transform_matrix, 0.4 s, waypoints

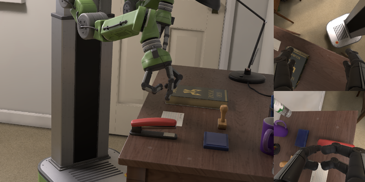R 736 -184 129, 54 0 -84, -48 -82 -31, 0, tips 0 0 147, 18 11 108, -18 11 108, -18 -11 108. L 301 106 171, 7 -29 -96, -90 39 -18, 126, tips 18 74 147, 18 -74 147, -18 -74 147, -18 74 147. Camera 1747 -1053 571, -76 57 -31, 58 81 6
right matrix: 0.689 -0.481 0.542 0.736 -0.574 -0.819 0.003 -0.184 0.442 -0.314 -0.841 0.129; gripper: 0.000; thumb: 0.000 0.000 0.147; index: 0.018 0.011 0.108; middle: -0.018 0.011 0.108; ring: -0.018 -0.011 0.108
left matrix: -0.424 -0.903 0.072 0.301 -0.876 0.388 -0.288 0.106 0.232 -0.185 -0.955 0.171; gripper: 0.126; thumb: 0.018 0.074 0.147; index: 0.018 -0.074 0.147; middle: -0.018 -0.074 0.147; ring: -0.018 0.074 0.147

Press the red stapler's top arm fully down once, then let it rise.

right matrix: 0.691 -0.482 0.538 0.682 -0.574 -0.819 0.003 -0.184 0.439 -0.311 -0.843 0.183
left matrix: -0.424 -0.903 0.073 0.301 -0.876 0.388 -0.288 0.106 0.231 -0.186 -0.955 0.170
